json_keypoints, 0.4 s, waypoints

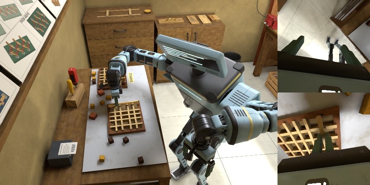R 451 -351 67, 5 12 -99, -45 -89 -13, 9. L 477 337 252, 0 0 -100, 0 -100 0, 110. Base. Camera 956 653 1057, -44 -64 -63, -81 58 -3
{"right": {"points": [444.4, -364.9, 186.3, 457.1, -337.8, 69.1, 444.1, -363.7, 65.4]}, "left": {"points": [476.6, 336.5, 371.9, 476.7, 271.5, 251.9, 476.7, 401.5, 251.9]}, "base": [0.0, 0.0, 0.000]}

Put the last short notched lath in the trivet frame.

{"right": {"points": [442.7, -366.1, 181.4, 454.5, -341.9, 64.1, 445.3, -359.7, 61.2]}, "left": {"points": [477.0, 336.7, 371.6, 477.0, 271.7, 251.6, 477.0, 401.7, 251.6]}}
